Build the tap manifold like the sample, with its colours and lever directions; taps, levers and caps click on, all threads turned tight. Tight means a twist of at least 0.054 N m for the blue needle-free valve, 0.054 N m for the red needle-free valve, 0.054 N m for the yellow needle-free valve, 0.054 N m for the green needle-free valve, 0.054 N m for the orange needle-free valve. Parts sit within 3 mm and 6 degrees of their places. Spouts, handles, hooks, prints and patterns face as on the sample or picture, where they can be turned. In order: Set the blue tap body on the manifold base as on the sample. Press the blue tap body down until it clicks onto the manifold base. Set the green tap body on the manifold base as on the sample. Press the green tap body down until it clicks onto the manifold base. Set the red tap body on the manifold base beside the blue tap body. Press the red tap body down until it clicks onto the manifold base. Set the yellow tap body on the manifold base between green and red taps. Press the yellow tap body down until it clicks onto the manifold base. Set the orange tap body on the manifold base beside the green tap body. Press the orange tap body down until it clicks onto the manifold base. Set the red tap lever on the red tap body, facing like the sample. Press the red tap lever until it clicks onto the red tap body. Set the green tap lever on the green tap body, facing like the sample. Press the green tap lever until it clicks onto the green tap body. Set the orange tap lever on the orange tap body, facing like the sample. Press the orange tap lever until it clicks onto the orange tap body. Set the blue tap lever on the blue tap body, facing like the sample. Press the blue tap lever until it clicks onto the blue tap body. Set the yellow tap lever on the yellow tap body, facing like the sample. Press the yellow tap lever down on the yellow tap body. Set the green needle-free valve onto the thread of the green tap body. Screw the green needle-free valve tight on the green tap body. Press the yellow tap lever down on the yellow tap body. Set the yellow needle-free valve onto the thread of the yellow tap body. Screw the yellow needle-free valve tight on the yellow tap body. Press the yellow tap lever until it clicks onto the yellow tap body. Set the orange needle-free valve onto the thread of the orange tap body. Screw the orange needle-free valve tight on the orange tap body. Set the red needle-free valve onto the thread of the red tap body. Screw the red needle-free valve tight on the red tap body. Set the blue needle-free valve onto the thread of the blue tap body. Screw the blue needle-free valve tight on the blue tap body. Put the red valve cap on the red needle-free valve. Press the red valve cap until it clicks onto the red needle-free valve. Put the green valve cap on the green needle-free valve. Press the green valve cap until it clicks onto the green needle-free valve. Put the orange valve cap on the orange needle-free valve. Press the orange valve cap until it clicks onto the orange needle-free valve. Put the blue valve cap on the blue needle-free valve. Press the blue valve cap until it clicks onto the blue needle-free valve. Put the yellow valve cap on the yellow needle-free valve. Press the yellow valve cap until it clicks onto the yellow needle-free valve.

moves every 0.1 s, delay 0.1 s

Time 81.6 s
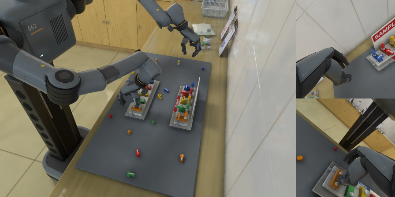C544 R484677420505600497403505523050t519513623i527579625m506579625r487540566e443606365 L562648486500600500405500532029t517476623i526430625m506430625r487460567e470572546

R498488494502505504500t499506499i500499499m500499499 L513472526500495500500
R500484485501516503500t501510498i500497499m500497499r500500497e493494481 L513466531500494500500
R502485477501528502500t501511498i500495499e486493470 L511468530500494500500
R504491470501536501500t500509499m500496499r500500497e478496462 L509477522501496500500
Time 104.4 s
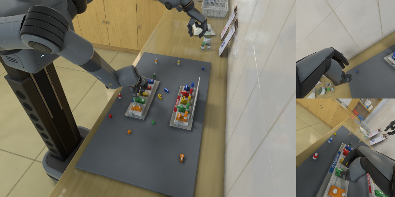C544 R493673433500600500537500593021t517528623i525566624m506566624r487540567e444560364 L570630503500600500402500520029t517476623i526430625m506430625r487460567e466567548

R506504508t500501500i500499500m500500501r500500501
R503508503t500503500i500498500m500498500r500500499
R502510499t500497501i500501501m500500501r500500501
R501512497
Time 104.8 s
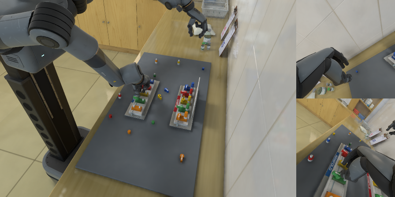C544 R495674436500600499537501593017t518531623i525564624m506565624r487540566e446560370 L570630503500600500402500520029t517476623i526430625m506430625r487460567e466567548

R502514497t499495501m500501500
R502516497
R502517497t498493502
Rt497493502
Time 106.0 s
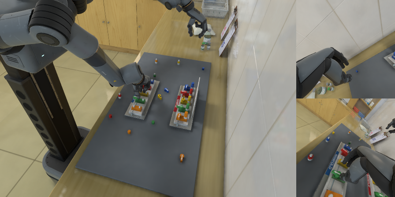C544 R496673434499600498540502592034t514519624i526569625m506569624r487540567e446559371 L570631504500600500402500520029t517476623i526430625m506430625r487460567e465567548

R520488459501517499500t503505500
R524493452500519500500t503509499
R527497450500520500500t503508499
R528499451500521500500
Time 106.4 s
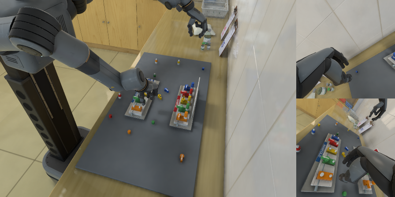C544 R506669416500600498561501579032t516521624i526570625m506569624r487540567e441559359 L570630503500600500402500520029t517476623i526430625m506430625r487460567e466567548

R527502450500521500500
R526503450500521500500
R526504450500521500500
R527506450499521500500
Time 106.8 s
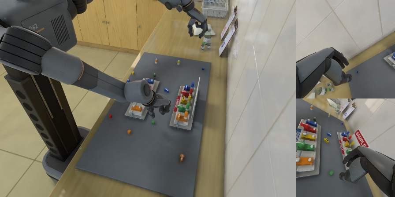C544 R517670395499600499583501556029t517524624i526570625m506569624r487540567e437565349 L570630503500600500402500520029t517476623i526430625m506430625r487460567e466567548

R527509451499520500500
R527512451500520499500
R527513452500520499500
R525514453499520500500
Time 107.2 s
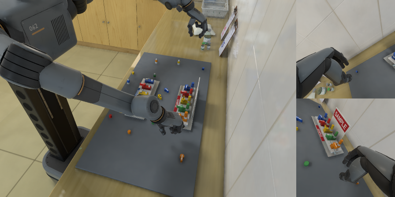C544 R529674374499600500596501528029t517524624i526570625m506569624r487540567e436573345 L570630503500600500402500520029t517476623i526430625m506430625r487460567e466567548

R524513458499518500500
R518511469499513499500e504523505
R512507481499508499500e501519502
R506503490e501509502
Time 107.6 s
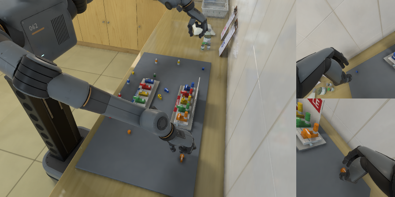C544 R538679358499600499600501505029t517524624i526570625m506569624r487540567e438583347 L570630503500600500402500520029t517476623i526430625m506430625r487460567e466566548

R502501498
hold
R500500501500500500500
hold
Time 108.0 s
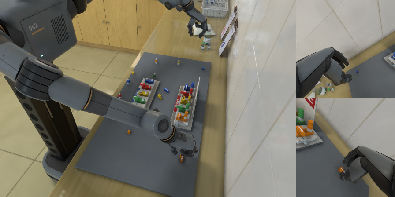C544 R539680357499600499600501503029t517524624i526570625m506569624r487540567e438585348 L570630503500600500402500520029t517476623i526430625m506430625r487460567e466566548

hold
R502503500
R504507501
R504511501
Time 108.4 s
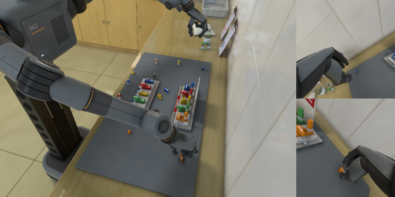C544 R540681357499600499600501503029t517524624i526570625m506569624r487540567e438586348 L570630503500600500402500520029t517476623i526430625m506430625r487460567e466566548

R502514500t500503500i500496500m500498500
R501512499t500505500i499494500m500495500
R500508500500500499500t500505500i499494500
Rt500505500i499494500m500495500
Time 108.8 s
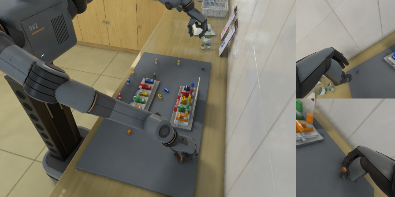C544 R541686357499600500600501503022t517527624i525565625m506566624r487540567e440590351 L570630503500600500402500520029t517476623i526430625m506430625r487460567e466566548

Rt500505500i499494500m500495500
Rt500505500i499494500m500495500
Rt500505500i499493500m500495500
Rt500500499i500498499m500495500
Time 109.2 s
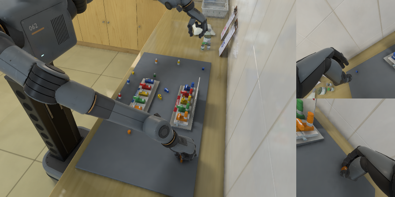C544 R540686357500600499600500503011t517532624i525559625m506560625r487540567e440591351 L570630503500600500402500520029t517476623i526430625m506430625r487460567e466566548

R500496500t500503499i500497499m500499500
R498491502t501508498i500496498m500499499r500500499
R491484510t501512497i500495498m500498498r500500497
R483481520500501501500m500497498
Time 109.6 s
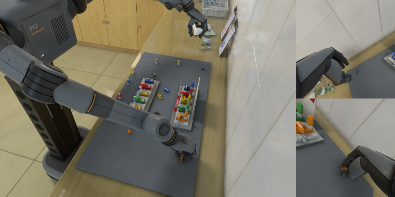C544 R540683358500600499600500503009t517533624i524558625m506559625r487540566e439589350 L570630503500600500402500520029t517476623i526430625m506430625r487460567e466566548

R475480530i499494498m500496498r500500497
R468482538t501511497i499493498m500495498r500500497e481486478
R466484541500501500500r500500497e484490481
R466486543r500500497e487494485
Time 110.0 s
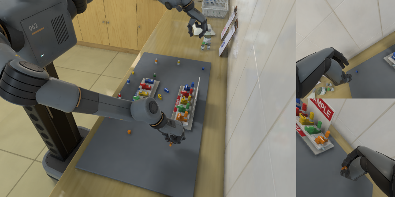C544 R528675371500600499600500501008t517534623i524557625m506559624r487540562e432583341 L570630503500600500402500520029t517476623i526430625m506430625r487460567e466566548

R465490543501501500500r500500497e489496489
R465492543501501500500e493497493
R465494543500501500500r500501498e497502496
R465496543500501500500e501502500
